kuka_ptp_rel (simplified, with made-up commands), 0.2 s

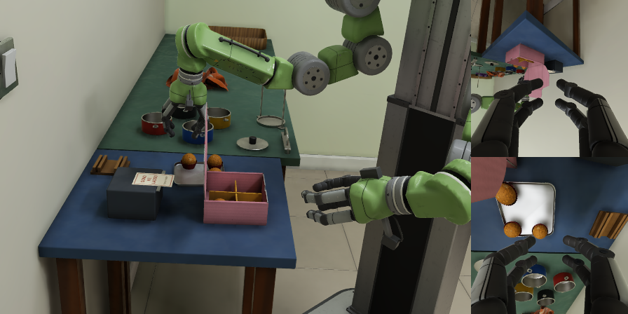R joints 25 -23 84 53 41 -141 58, 429 -418 121, -4 -22 -97, 83 -54 9, 42, tips 18 -29 147, 18 29 146, -18 30 147, -18 -29 147. L joints 20 2 40 69 124 -140 -110, 534 127 191, 14 -90 -42, 99 16 0, 20, tips 18 18 147, 18 -18 147, -18 -18 147, -18 18 147. Torso joints 700. Base. Camera 1209 648 652, -61 -67 -42, -75 65 5

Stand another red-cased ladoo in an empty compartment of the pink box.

R: PTP_REL {A1 1.24, A2 1.58, A3 -1.91, A4 -5.48, A5 1.40, A6 2.51, A7 5.70}
R: GRIP(42.6)
L: GRIP(19.9)
